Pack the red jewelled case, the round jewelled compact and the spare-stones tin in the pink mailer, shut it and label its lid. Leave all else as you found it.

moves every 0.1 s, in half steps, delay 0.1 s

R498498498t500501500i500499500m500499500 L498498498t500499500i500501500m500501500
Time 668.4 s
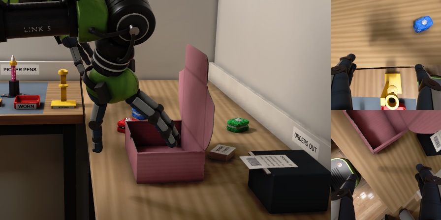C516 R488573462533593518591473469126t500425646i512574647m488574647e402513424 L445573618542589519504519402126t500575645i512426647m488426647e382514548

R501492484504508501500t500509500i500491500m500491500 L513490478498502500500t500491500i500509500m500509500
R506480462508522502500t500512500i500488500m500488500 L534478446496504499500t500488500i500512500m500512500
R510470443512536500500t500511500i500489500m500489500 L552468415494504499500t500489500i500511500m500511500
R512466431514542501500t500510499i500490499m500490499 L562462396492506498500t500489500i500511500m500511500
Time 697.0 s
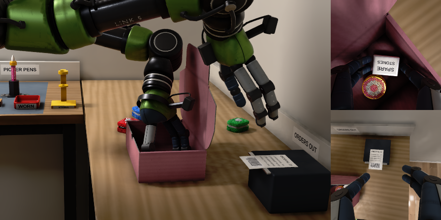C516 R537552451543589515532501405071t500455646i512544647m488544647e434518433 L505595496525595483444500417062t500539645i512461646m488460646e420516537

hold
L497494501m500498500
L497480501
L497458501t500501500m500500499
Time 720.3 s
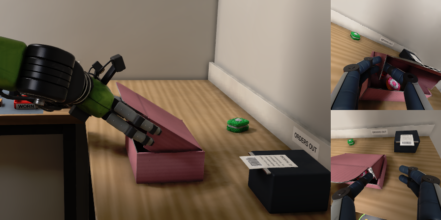C516 R492568471574558534541501409057t500462646i512537647m488536647e376511433 L488576526598518495503460408000t500497642i512482646m488479646e368516541

R524468492470460500500
R522460499474458495500
R519456507479456494500
R515452516480454491500
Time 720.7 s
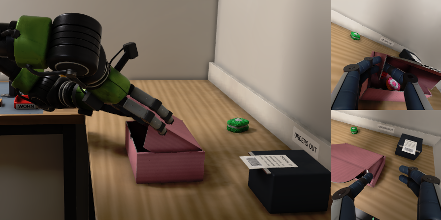C516 R496564469567564538559485420057t500462646i512537647m488536647e384514434 L488576526598518495503460408000t500497642i512482646m488479646e368516541

R510452525482454491500
R505454534481454489500
R499460544481456489500
R495464556479456488500
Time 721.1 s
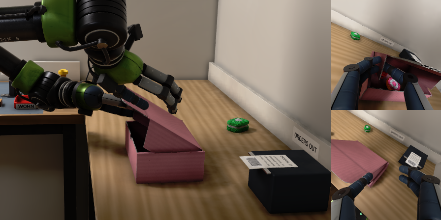C516 R498557472561565546574475437057t500462646i512537647m488536647e392517433 L488576526598518495503460408000t500497642i512482646m488479646e368516541

R489472566476458489500
R484480573472460488500
R482488579471462487500 Lt500492495
R480498580471462485500
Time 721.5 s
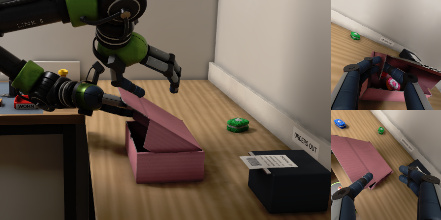C516 R497552483552568551585462464057t500462646i512537647m488536647e399518431 L488576526598518495503460408000t500497642i512482646m488479646e368516541

R481502580469462485500
R480508578469462485500
R482508572469462487500
R486508563469462487500
